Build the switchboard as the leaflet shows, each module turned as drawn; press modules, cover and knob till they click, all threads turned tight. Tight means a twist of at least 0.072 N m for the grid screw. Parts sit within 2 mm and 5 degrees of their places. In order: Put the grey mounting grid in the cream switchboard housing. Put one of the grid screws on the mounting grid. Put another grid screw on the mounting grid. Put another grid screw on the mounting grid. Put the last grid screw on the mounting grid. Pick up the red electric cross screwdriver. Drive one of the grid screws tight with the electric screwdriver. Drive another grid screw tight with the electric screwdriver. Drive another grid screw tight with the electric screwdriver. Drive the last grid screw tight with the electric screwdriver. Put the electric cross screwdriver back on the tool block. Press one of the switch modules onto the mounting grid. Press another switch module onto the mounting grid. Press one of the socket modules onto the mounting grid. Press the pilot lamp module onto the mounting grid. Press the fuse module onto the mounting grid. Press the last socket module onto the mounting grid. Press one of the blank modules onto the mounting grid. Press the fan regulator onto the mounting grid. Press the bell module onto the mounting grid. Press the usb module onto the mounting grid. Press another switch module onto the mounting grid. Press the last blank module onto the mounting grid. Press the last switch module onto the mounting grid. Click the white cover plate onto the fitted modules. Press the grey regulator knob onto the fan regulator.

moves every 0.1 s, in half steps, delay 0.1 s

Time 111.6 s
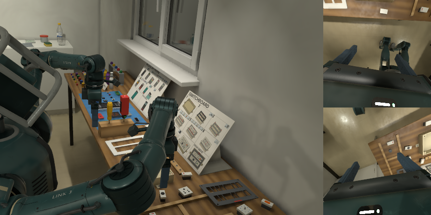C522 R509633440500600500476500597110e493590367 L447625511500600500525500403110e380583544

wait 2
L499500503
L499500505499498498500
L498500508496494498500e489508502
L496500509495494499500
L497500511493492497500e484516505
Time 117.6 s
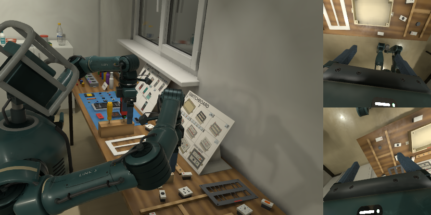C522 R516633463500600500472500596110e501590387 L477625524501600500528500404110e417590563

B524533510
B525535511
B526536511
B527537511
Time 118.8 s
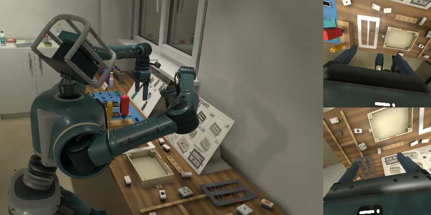C522 R532633534500600500462500593110e526590459 L487625591501600500538500407110e423590625

B522531509
B521529509
B519526508
B517523507
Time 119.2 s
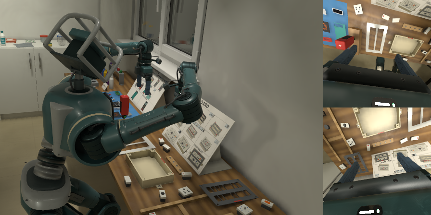C522 R534633550500600500460500592110e529590474 L488625606501600500540500408110e423590637

B515520506
B512517505
B510513504
B508510503
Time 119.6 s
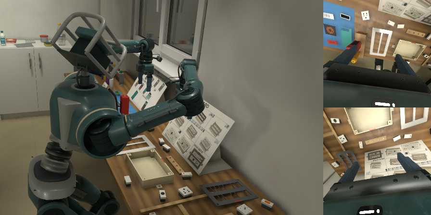C522 R536633563500600500458500591110e533590487 L489625618501600500542500409110e423590649

B505506502
hold
hold
hold
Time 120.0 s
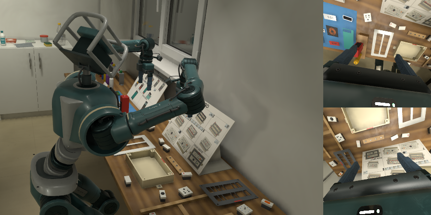C522 R536633566500600500458500591110e534590491 L489625620501600500542500409110e423590652

hold
hold
hold
R509508492500522500500
R519516484500546500500
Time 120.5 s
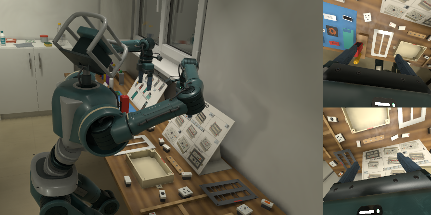C522 R536633565500600500460500592110e534590491 L489625620501600500542500409110e423590652

R527524475498568501500
R533530469499586503500
R534532468499594503500
R536532467498596501500e503500470
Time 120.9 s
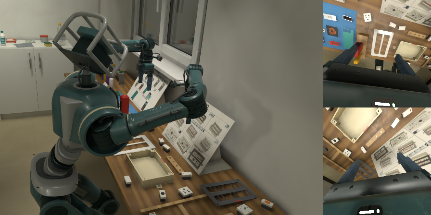C522 R543639559499600500516500599110e535591486 L489625620501600500542500409110e423590652

R537534468497596499500e501498474
R536532467497594499497e502500476
R536532467498596501500
R536532467498596501500
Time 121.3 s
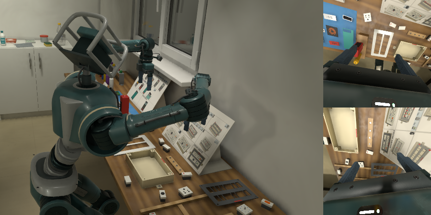C522 R551646552498600499578502563107e536592480 L489625620501600500542500409110e423590652

R536534467496596500500
R536532467496596500500
R536532467496596500500e500502484
R536532467496596500500e499500487
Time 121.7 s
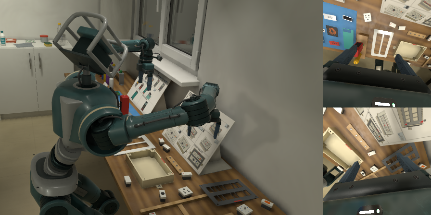C522 R559654545497600499600503493107e537594475 L489625620501600500542500409110e423590652

R537532468495594499500e501504486
R536532467495594499500e502506487
R536534467495596499500e501506490
R536532467495596499497e502506492
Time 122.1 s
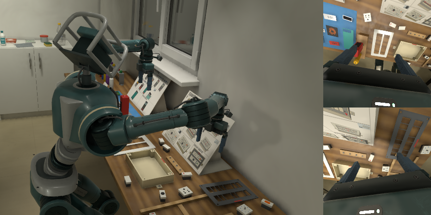C522 R567661537495600498569502428107e537595472 L489625620501600500542500409110e423590652

R536532467495596499500e503508493
R536534467495596499500e502508496
R537534468495594499500e505516497
R536532467493594500500e508526493
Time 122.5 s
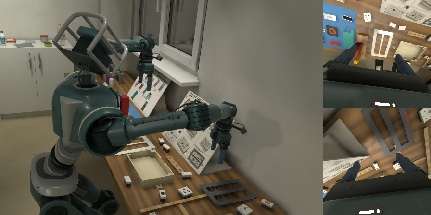C522 R575669530494600498502498400104e537596470 L489625620501600500542500409110e423590652

R536534467492596498500e507526496
R536536467492596498497e508528498
R534542468492594498500e508532498
R534548470493588497500e508536498
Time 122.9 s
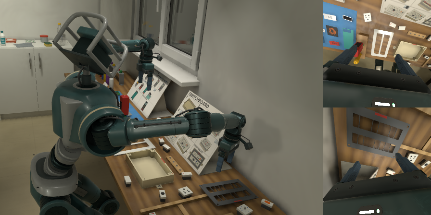C522 R583676523493600497434493425101e539602469 L489625620501600500542500409110e423590652

R524548478495562499500e505534501
R513540487497532499500
R504524495499512498500
R500508500499504498500
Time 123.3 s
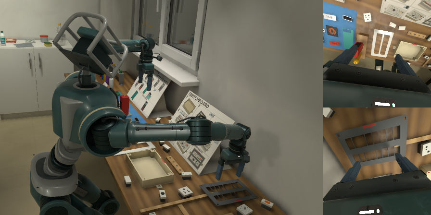C522 R588686518492600497410492457101e540609470 L489625620501600500542500409110e423590652

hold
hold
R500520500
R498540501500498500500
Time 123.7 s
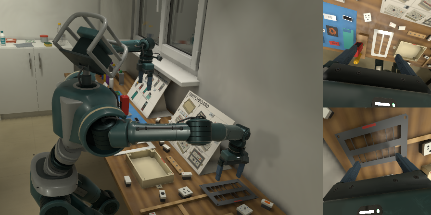C522 R588687519493600497410492458101e540610470 L489625620501600500542500409110e423590652

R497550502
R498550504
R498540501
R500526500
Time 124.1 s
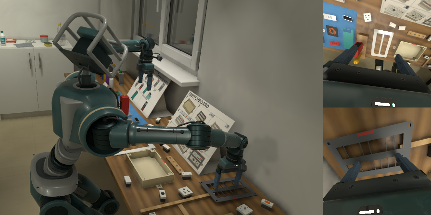C522 R587698519493600496410492457101e541615472 L489625620501600500542500409110e423590652

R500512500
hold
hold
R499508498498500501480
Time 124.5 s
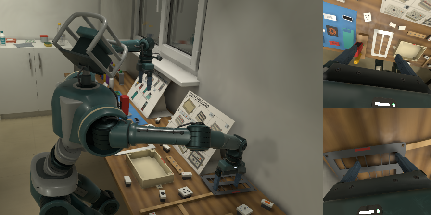C522 R587699519494600497410493457101e541616472 L489625620501600500542500409110e423590652

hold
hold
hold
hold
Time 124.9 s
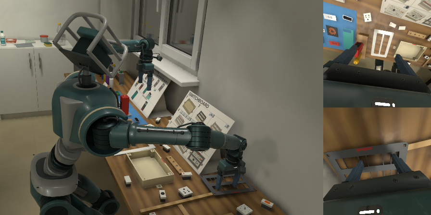C522 R588699519495600497410494457081e541616472 L489625620501600500542500409110e423590652

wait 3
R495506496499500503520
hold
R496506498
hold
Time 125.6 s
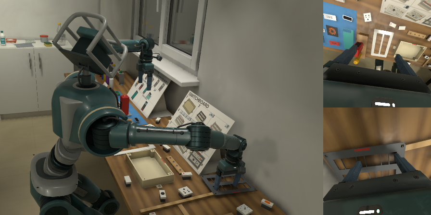C522 R588699519494600497410494457098e541616472 L489625620501600500542500409110e423590652

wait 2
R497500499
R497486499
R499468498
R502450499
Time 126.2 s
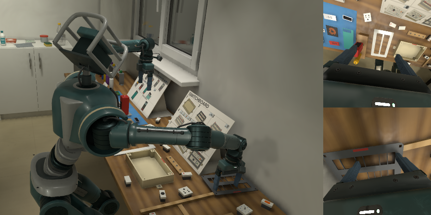C522 R587698519494600496410493457101e541615471 L489625620501600500542500409110e423590652

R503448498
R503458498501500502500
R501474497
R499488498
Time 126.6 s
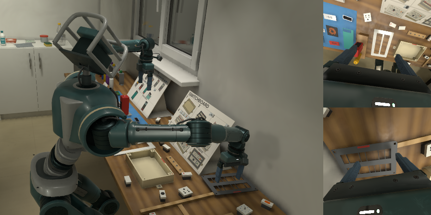C522 R588688519493600497410493457101e540611470 L489625620501600500542500409110e423590652

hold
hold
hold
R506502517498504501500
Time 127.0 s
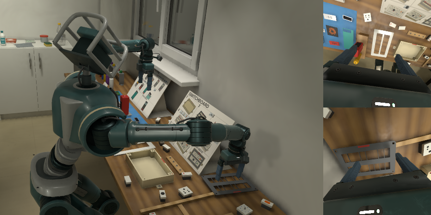C522 R588686518493600497410492457101e540610469 L489625620501600500542500409110e423590652

R509502539499506498500
R512502558499508498500
R514502566499510498500
R513502557499508498500
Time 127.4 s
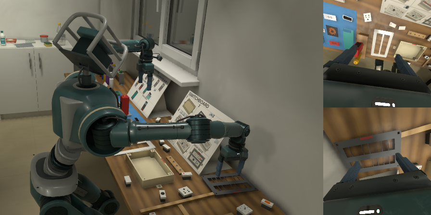C522 R590687528493600496408492462101e541612478 L489625620501600500542500409110e423590652

R509502539499506498500
R505500520
R501500506
hold
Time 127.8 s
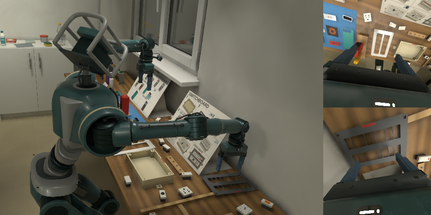C522 R592687535494600496406493466101e540615489 L489625620501600500542500409110e423590652

hold
hold
hold
R500520500501502497500
R502540499
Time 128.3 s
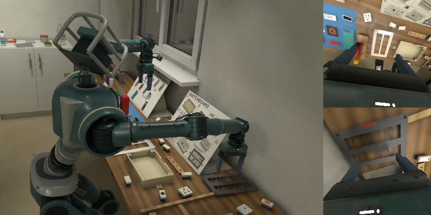C522 R592687535494600496406493466101e540615488 L489625620501600500542500409110e423590652

R501552497499500498500
R499550498500500496500
R500538500
R500526500
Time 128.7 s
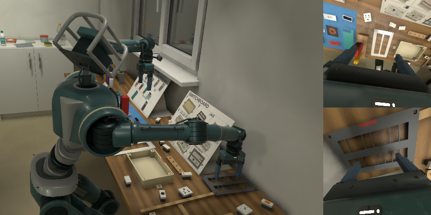C522 R592698535497600496406496467101e541620488 L489625620501600500542500409110e423590652

hold
R500504500
R500500500500500500480
hold
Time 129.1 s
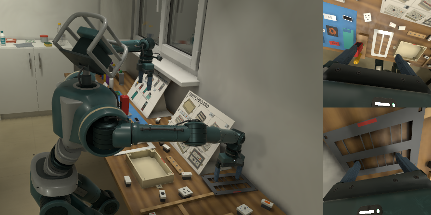C522 R592700535497600496406496467101e541621489 L489625620501600500542500409110e423590652

R500500500
hold
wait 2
R500490500
R499478498
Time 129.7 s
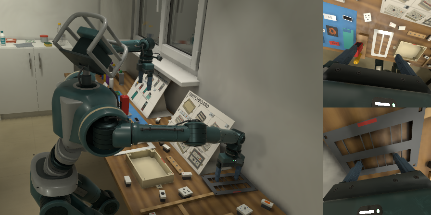C522 R592700535497600496406496467091e541622489 L489625620501600500542500409110e423590652

R492458495
R481444492
R465446484
R448458475e497446441
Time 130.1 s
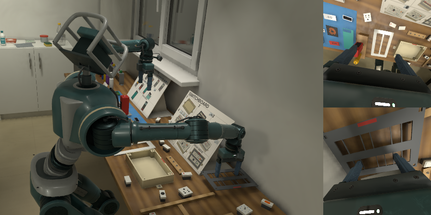C522 R590692534497600496406496467091e541615484 L489625620501600500542500409110e423590652

R433472470e492448437
R424482466e489460432
R415492460499500503500e490484425
R410498459e487494424
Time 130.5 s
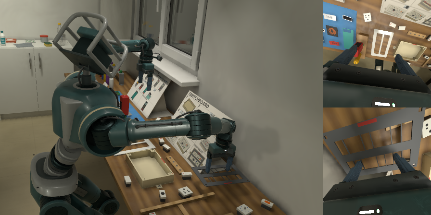C522 R576685528498600496406497467091e539604470 L489625620501600500542500409110e423590652

R408500460
R408500460498498501500
R406500463501488502500
R404500469501472502500
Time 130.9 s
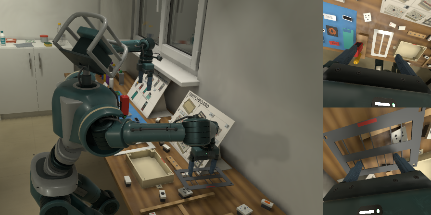C522 R556685519497600496406496466091e536602454 L489625620501600500542500409110e423590652

R408502483501448502500e490518460
R412504497504426502500e496518477
R424504509505414501500e500502496
R435502516505410501500
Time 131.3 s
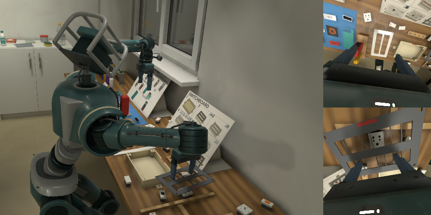C522 R535685515498600498426497433091e533604445 L489625620501600500542500409110e423590652

R441502519504408500500
R441502519504408500500
R441502519503410498500e510494529
R443502518503414498500e511490533
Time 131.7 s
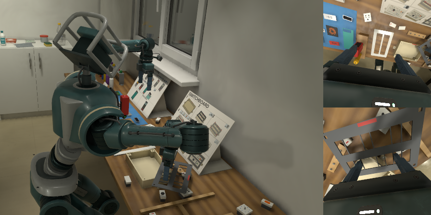C522 R521686518499600500487500401091e534604449 L489625620501600500542500409110e423590652

R456502512503432498500e507494526
R471502510503454498500
R485500507502476499500
hold
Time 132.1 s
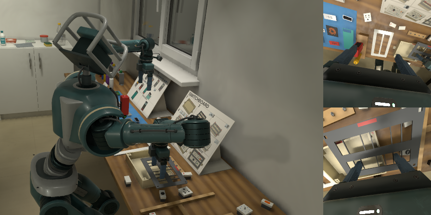C522 R511686522501600502541502409091e536603456 L489625620501600500542500409110e423590652

hold
hold
R488500514
R476502533
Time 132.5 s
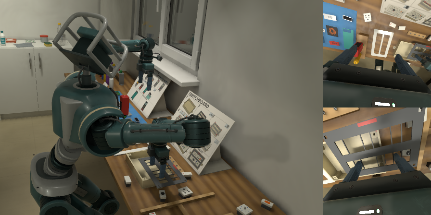C522 R511686522501600502542502409091e536603455 L489625620501600500542500409110e423590652

R466504548
R458504558500502500500
R456506559e506498595
R460508554
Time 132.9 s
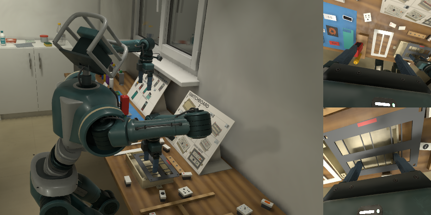C522 R502687533501600502541501409091e539603471 L489625620501600500542500409110e423590652

R474512539
R485518521
R493520509
R498520501
